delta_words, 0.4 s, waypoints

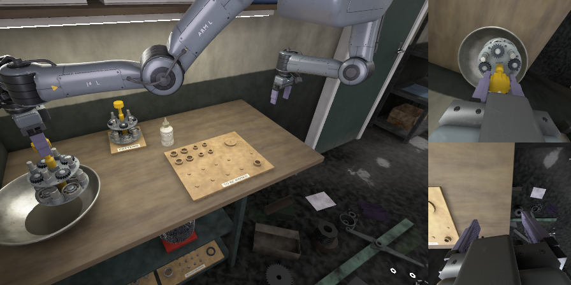R 363 517 1099, 0 100 0, 77 0 64, 94. L -461 412 506, 1 100 0, 70 0 -72, 40. Base. Camera 1519, 2 60 80, 100 -4 0

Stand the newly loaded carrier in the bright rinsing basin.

R left 3 near 1 tipaway 0 L left 52 up 12 near 20 ccw 7 tipleft 1 close 10 B500500500
